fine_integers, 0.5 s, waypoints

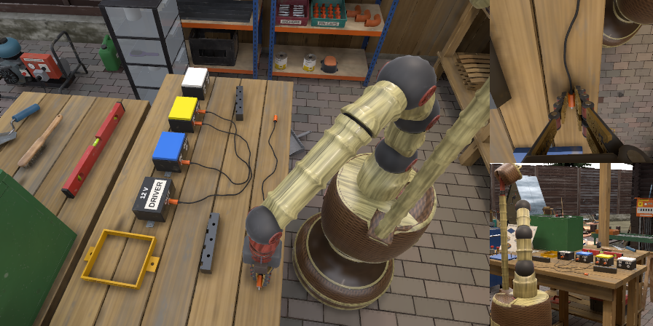R 259 544 905, -3 8 -100, -93 -36 -1, 15. Base. Camera 154 783 1776, 31 -52 -80, -88 -48 -2
25875,54425,90493,-25451,17425,1067,1450,0,0,0

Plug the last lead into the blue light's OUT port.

31285,51589,105665,-20160,18985,1898,0,12,-3,-3
